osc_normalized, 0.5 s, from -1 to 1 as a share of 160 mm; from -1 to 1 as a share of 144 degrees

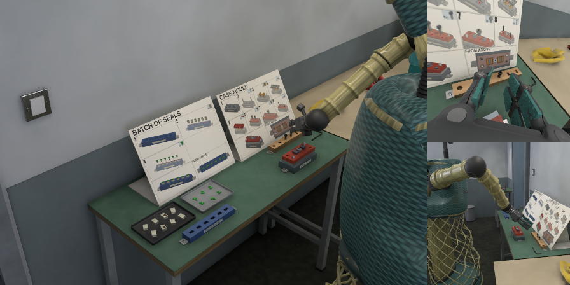R 774 -172 120, 80 -22 -56, -26 -96 0, 34. Base. Camera -655 904 1058, 78 -37 -50, -43 -90 0

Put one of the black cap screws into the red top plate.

[0.188, -0.092, -0.014, -0.002, -0.005, 0.135, 0.40, 0.000, 0.000, 0.000]
